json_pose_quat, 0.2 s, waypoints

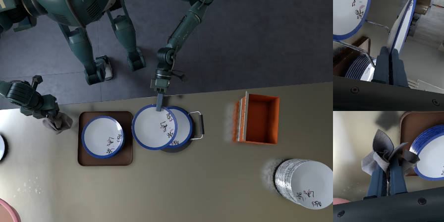R 463 -210 1007, 17 -3 -99, 8 100 -2, 7. L 560 196 962, 85 -42 -32, 28 -14 95, 3. Base. Camera 716 199 2000, -13 2 -99, 29 96 -2
{"right": {"position": [0.463, -0.210, 1.007], "rotation": [0.084, 0.040, 0.996, -0.012], "gripper": 0.007}, "left": {"position": [0.560, 0.196, 0.962], "rotation": [0.495, 0.690, 0.428, 0.309], "gripper": 0.003}, "base": [0.000, 0.000, 0.000]}

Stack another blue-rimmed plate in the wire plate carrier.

{"right": {"gripper": 0.006}, "left": {"position": [0.567, 0.238, 0.962], "rotation": [0.482, 0.669, 0.458, 0.332], "gripper": 0.000}}
